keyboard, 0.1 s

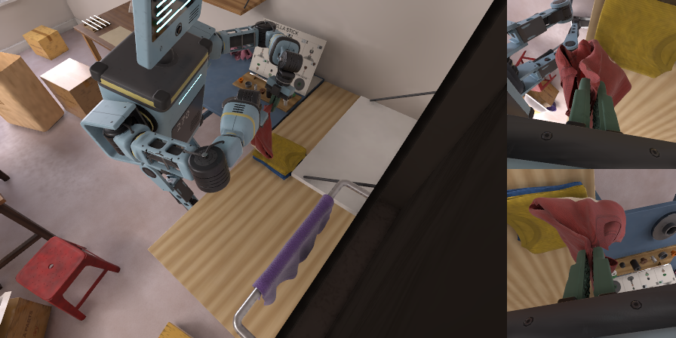R -25 808 802, 7 92 39, -84 -16 52, 6. L 46 826 911, -35 92 -20, 78 16 -61, 5. Base. Camera 1854, -3 81 58, 100 4 0

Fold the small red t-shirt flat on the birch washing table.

R> a3 f3 w9 i1 j1 L> a3 f4 w9 i1 e1 j1 x5
